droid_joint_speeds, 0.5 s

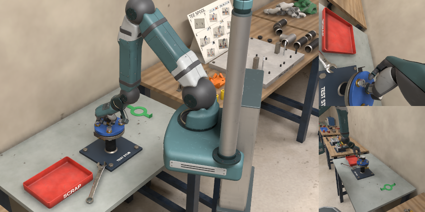R joints 23 39 138 -40 -34, 458 -175 191, 4 -39 -92, 100 7 1, 3, tips 16 32 122, 17 57 122, 6 43 73. Torso joints 816. Base. Camera -112 1333 1333, 19 -81 -55, -97 -23 0

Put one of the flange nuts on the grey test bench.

[0.00, 0.01, 0.02, -0.04, -0.09, 0.84, -0.002, -0.017, 0.005, -0.003, 0.022, 0.007, 0.000, 0.000, 0.004, 0.000, 0.000, 0.000, 0.000]
